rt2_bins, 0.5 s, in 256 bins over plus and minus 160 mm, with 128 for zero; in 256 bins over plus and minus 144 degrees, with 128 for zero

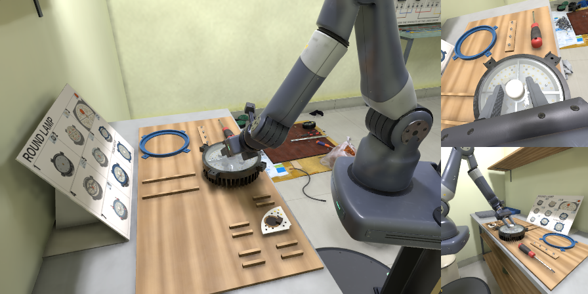R 475 -27 86, 46 -61 -65, -80 -61 0, 43. Camera 384 696 545, 15 -84 -52, -99 -16 -2

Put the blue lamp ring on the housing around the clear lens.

0 144 112 153 128 128 128 155
